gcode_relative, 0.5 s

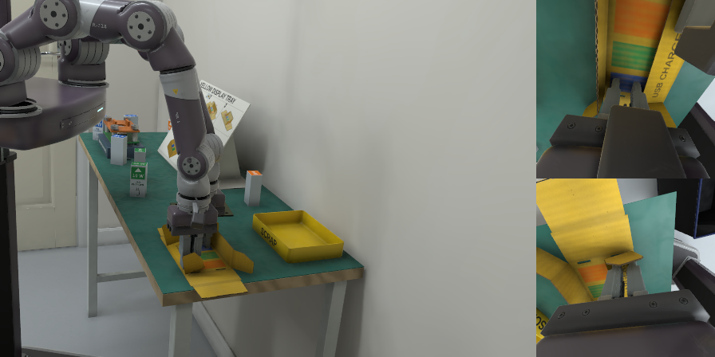R 453 -201 821, 0 0 -100, -87 -49 0, 12. L 451 -86 814, 1 0 -100, -87 -49 -1, 21. Base. Camera 669 -1253 1367, -6 95 -31, 99 10 10

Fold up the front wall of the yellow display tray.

T1 G91 G1 X0.0 Y0.1 Z-1.2 A0.0 B0.0 C0.0 S13.2
T2 G91 G1 X0.0 Y0.0 Z0.0 A0.0 B0.0 C0.0 S21.6
